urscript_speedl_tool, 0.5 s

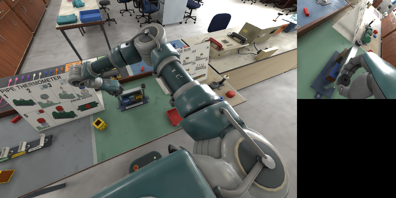R -199 490 355, -1 100 0, 91 1 42, 21, tips 16 28 124, 24 65 125, 6 65 125, -10 42 56, -22 42 51. Base. Head -24 57. Camera 659, 0 84 54, 100 0 0

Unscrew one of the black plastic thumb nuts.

speedl(in_tool([0.001, 0.001, 0.000, 0.00, -0.01, -1.99]), a=5)
rq_move(237)
set_thumb([-0.003, 0.001, -0.001])
set_index([0.000, 0.000, 0.000])
set_middle([0.000, 0.000, 0.000])
set_ring([-0.002, 0.002, 0.000])
set_little([0.000, 0.000, 0.000])
set_base([0.000, 0.000, 0.000])
set_head([0.00, 0.00])
